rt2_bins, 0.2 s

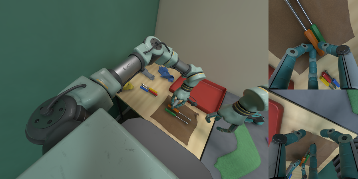R 492 -177 105, 0 0 -100, -99 16 0, 40, tips 0 -28 147, 24 14 147, -24 14 146. L 490 35 46, -29 2 -96, -95 5 29, 8, tips 0 21 146, 6 -5 147, -5 -5 147. Base. Camera 86 48 590, 49 41 -77, 64 -77 0

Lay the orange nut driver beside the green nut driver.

0 128 128 128 128 128 128 184 128 128 128 128 128 128 128 128 128 127 129 128 128 128 128 255 128 128 128 128 128 128 128 128 128 128 128 128
